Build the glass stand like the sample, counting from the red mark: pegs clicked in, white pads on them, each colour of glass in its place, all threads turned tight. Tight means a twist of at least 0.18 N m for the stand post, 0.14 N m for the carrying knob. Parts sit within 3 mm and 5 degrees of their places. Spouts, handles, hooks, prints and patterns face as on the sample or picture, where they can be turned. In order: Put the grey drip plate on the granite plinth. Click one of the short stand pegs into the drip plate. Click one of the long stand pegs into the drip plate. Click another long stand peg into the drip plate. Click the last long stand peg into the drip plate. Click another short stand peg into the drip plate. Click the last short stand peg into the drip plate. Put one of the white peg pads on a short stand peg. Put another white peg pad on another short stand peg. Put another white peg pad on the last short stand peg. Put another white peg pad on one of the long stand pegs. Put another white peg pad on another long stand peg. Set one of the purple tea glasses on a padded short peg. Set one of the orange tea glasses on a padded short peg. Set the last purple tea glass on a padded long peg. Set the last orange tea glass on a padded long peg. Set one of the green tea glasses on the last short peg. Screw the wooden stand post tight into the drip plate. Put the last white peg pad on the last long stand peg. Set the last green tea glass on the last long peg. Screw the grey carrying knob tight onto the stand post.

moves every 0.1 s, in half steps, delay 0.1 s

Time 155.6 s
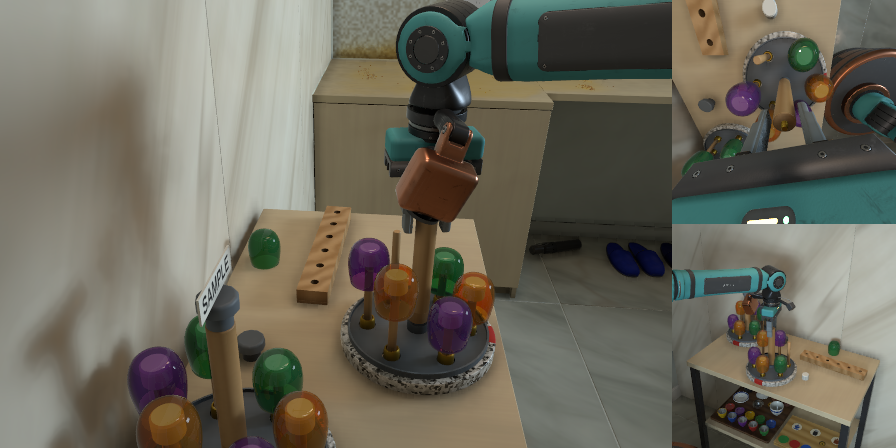C529 R525591408500600500593500538038

R502498499500416500500
R502496499502452499500
R502498499502480499483
hold
R502498499500504500500
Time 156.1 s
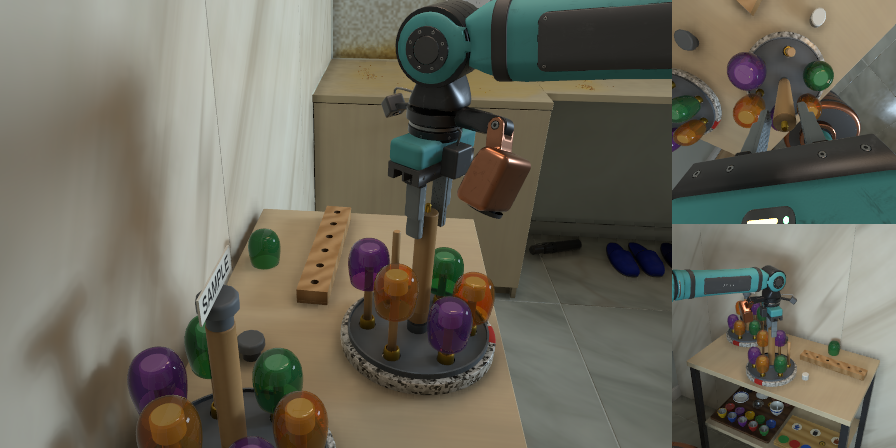C529 R525591408500600500572500570027

R501498497500524500500
R501498497500548500500
R501498497500584500500
R501498497500612500500
R501498497500628500500
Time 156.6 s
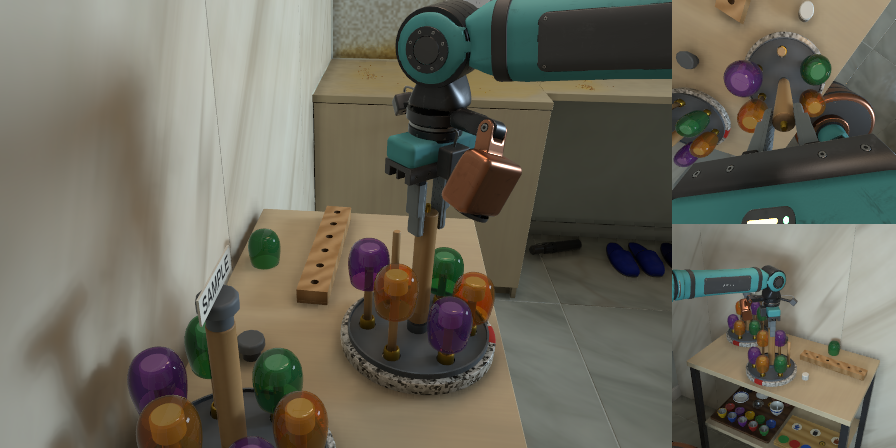C529 R525591408500600500595500532027

R501498497500632500500
R501498497500634500500
R501498497500634500500
R501498497500634500500
R501498497500634500500
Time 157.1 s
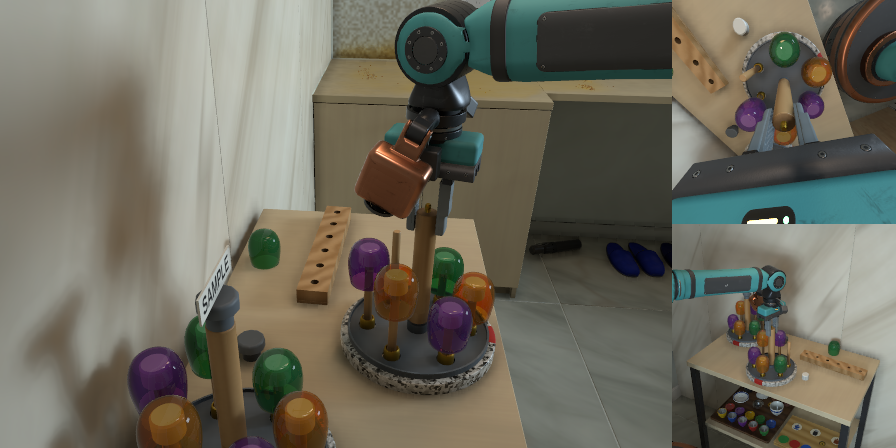C529 R525591408500600500583500444027

R501498497501636502500
R501496497501636502500
R501496497501634502500
R501496497501634502500
R501496497501634502500
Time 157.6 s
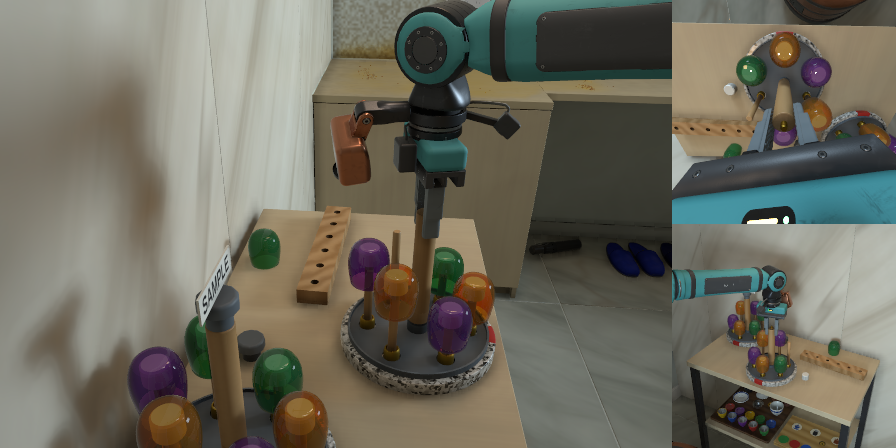C529 R525591408500600500483500402027

R501496497501636502500
R501496497501634502500
R501496497500634500500
R501496497500634500500
R501496497500636500500
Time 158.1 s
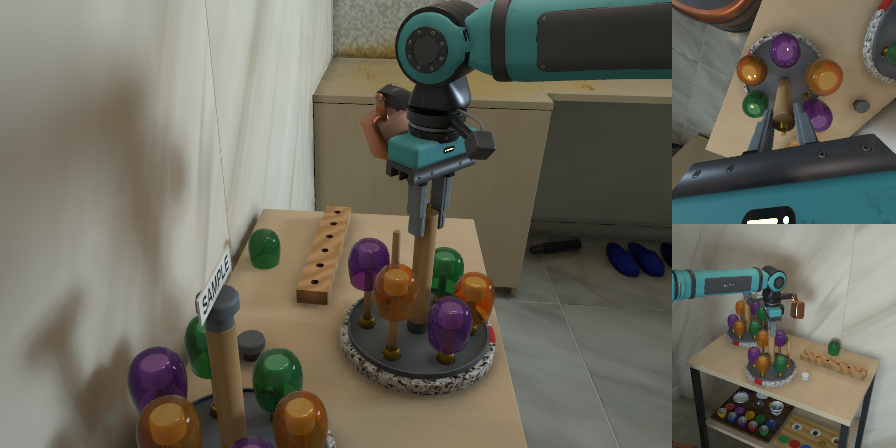C529 R525591408500600500410500456027

R501496497500636500500
R501496497500634500500
R501496497500634500500
R501496497500634500500
R501496497500634500500
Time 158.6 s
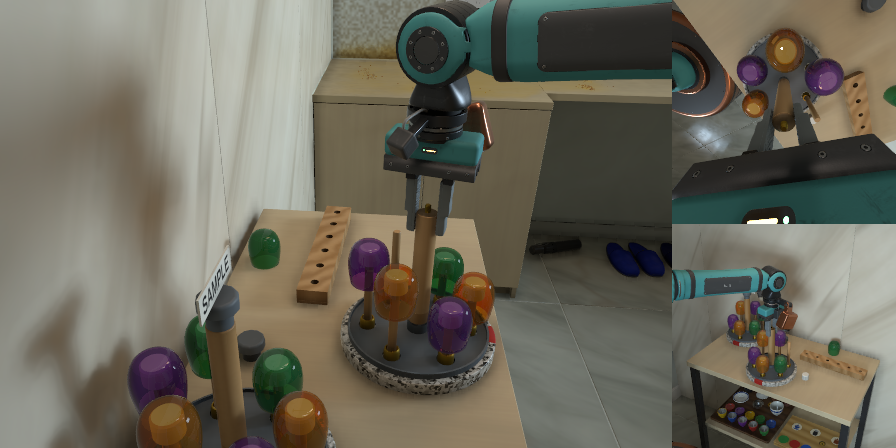C529 R525591408500600500423500563027

R501496497500634500500
R501496497500634500500
R501496497500632500500
R501496497500612500500
R501496497500586500500
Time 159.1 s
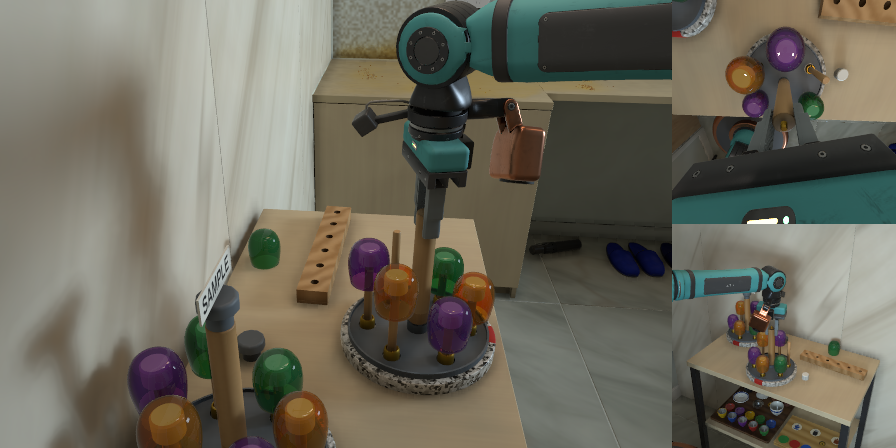C529 R525591408500600500504500600027

R501496497500550500500
R501496497500524500500
hold
hold
hold
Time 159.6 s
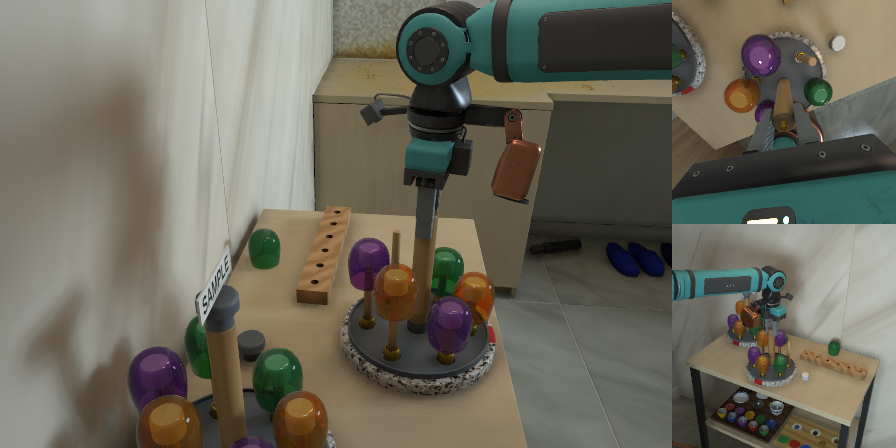C529 R525591408500600500533500594027

R501496497500500500511
R501496497500496500500
R501496497500478500500
R502496499500452500500
R502496499500418500500
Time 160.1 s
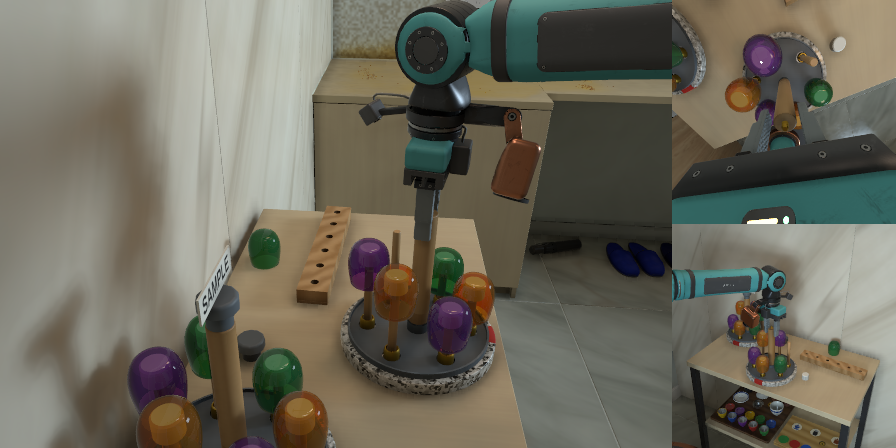C529 R525591408500600500526500597038

R503498498500390500500
R503498498500374500500
R503498498500368500500
R502498499500366500500
R502498499500366500500
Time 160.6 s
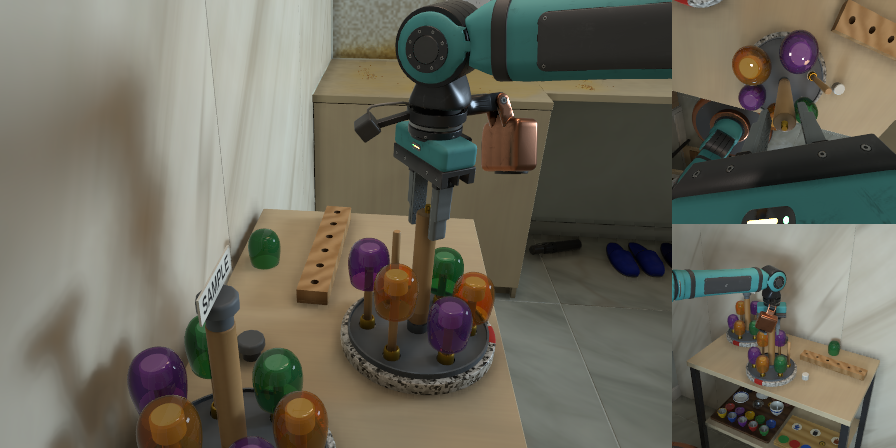C529 R525591408500600499433500575038

R502498499501366502500
R502496499501368502500
R502496499501368502500
R501498497500368500500
R501498497500366500500
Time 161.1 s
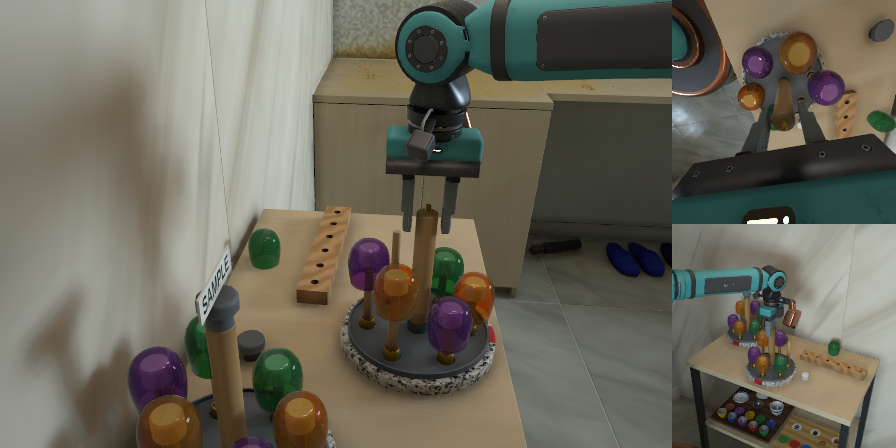C529 R525590408500600500400500491038

R503498498501366502500
R503498498501368502500
R503498498501368502500
R502498499500368500500
R502496499500366500500
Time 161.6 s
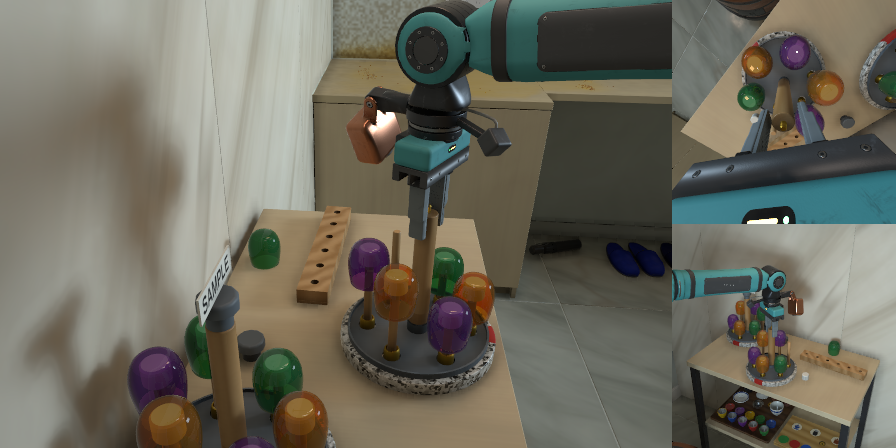C529 R525591408500600500458500409038

R502496499500366500500
R502496499500366500500
R502498499500368500500
R502498499500368500500
R502498499500368500500
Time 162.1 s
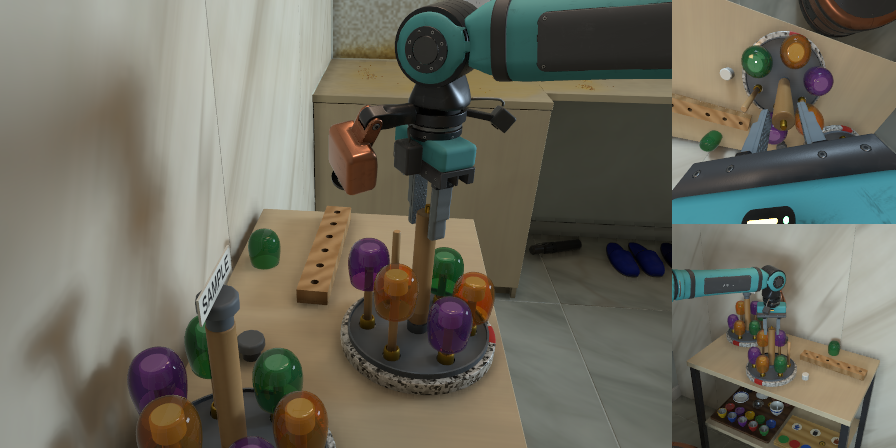C529 R525591408500600501557500418038

R502498499500368500500
R502498499499368498500
R501498497499366498500
R501496497499366498500
R503496498500370500500
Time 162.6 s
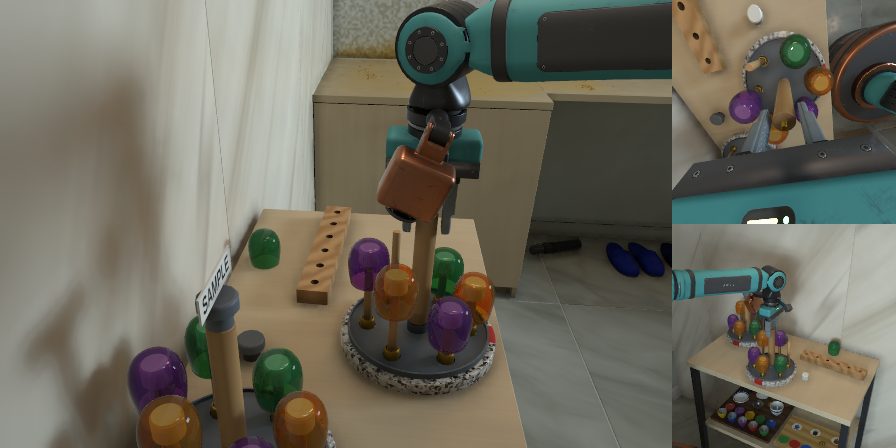C529 R525591408500600500598500518038

R503498498500390500500
R502498499500416500500
R502498499500452500500
R502498499500480500484
hold
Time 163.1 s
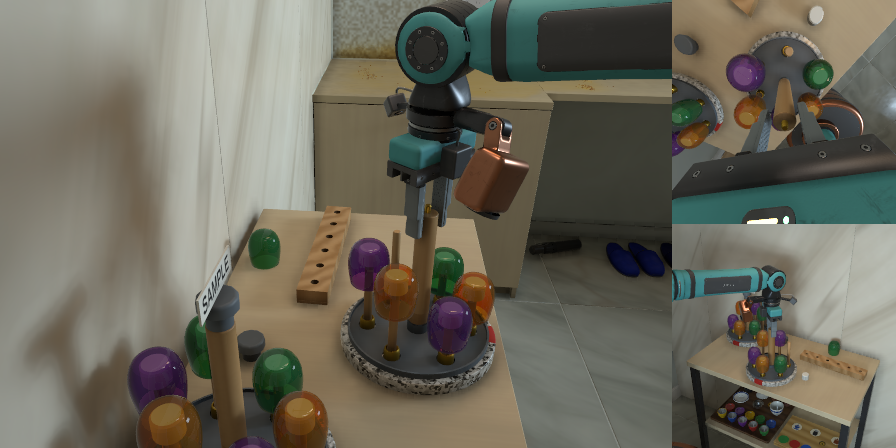C529 R525591408500600500572500569038

R501498497500504500500
R501498497500524500500
R501498497500548500500
R501498497500584500494
R501498497500612500500
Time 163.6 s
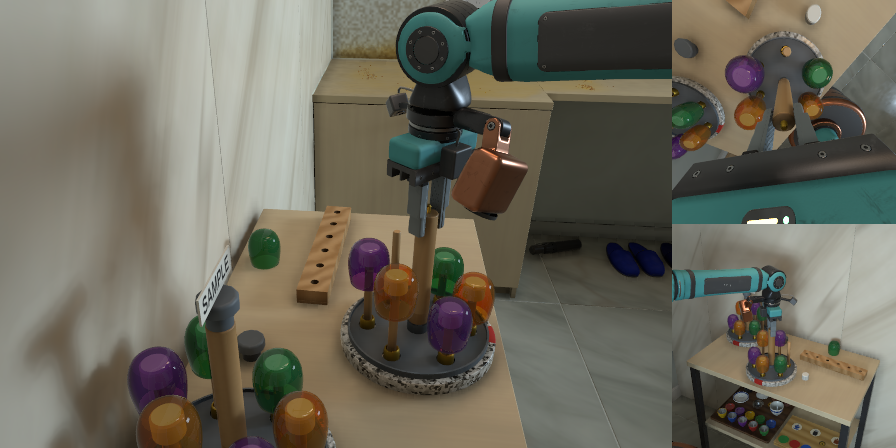C529 R525591408500600500583500556027

R501498497500628500500
R501498497500634500500
R501496497500634500500
R501496497500634500500
R501496497500634500500
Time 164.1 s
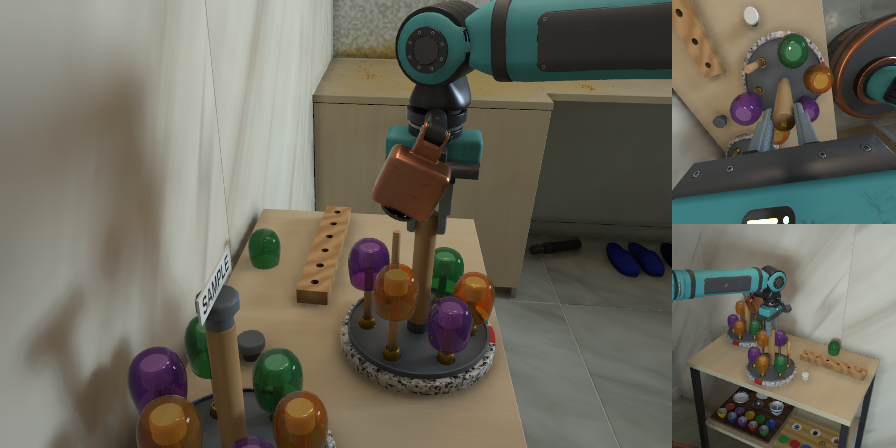C529 R525591408500600500592500462027

R501496497500636500500
R501496497500636500500
R501496497500634500500
R501496497500634500500
R501496497500634500500
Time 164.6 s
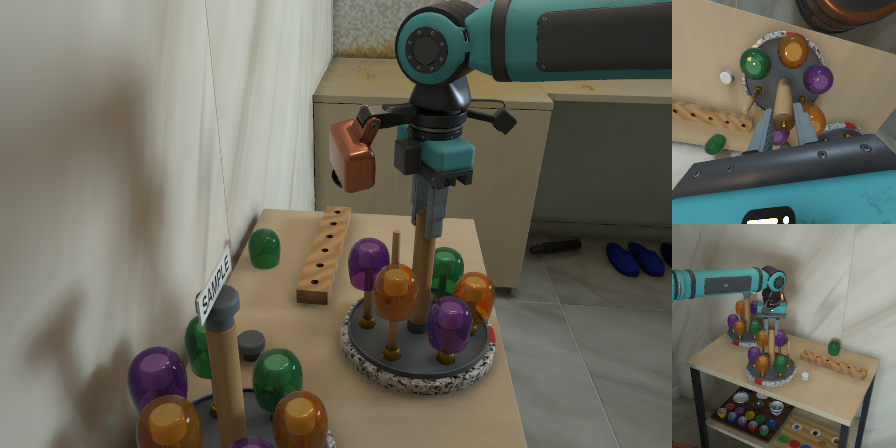C529 R525591408500600500504500400027

R501496497500636500500
R501496497500636500500
R501496497500636500500
R501496497500634500500
R501496497500634500500
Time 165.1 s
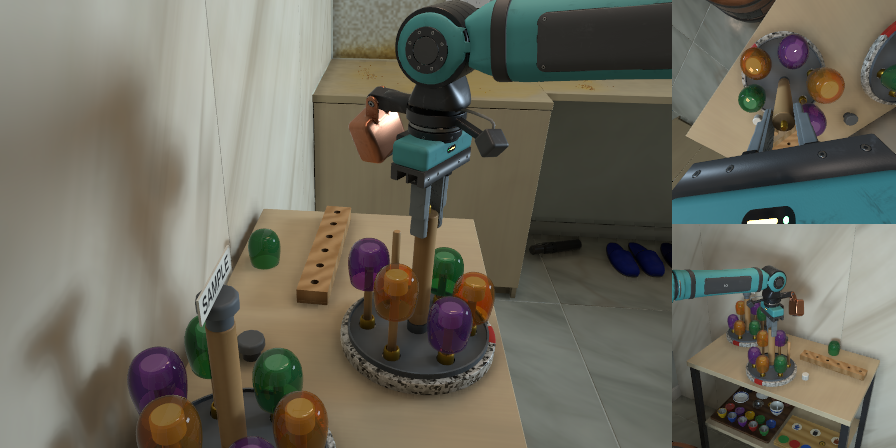C529 R525591408500600500421500438027

R501496497500634500500
R501496497500636500500
R501496497500636500500
R501496497500634500500
R501496497500634500500
